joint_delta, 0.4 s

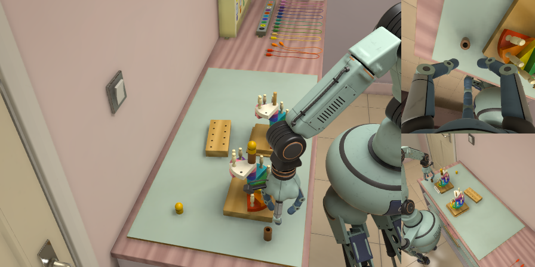R joints 84 24 110 14 46 125, 25 -457 102, -1 0 -100, -78 62 1, 41, tips 0 -29 146, 25 14 146, -25 14 146. Torso joints 205. Base. Camera 676 -863 978, -75 23 -62, 35 94 -7

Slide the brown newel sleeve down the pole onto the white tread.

R499564440507492504499t500500500i500500500m500500500 B500500500
